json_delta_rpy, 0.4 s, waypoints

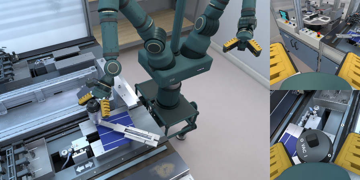R 323 -638 141, 40 -68 -62, -87 -50 -1, 87. L 435 7 298, 61 -77 -20, -79 -59 -14, 87. Camera 880 -735 813, -62 33 -71, 46 89 1

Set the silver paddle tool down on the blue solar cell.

{"right": {"position": {"x": -11.6, "y": 21.6, "z": 12.1}, "rotation": {"roll": 0.1, "pitch": 7.2, "yaw": -4.6}}, "left": {"position": {"x": 0.1, "y": 0.0, "z": 0.0}}}
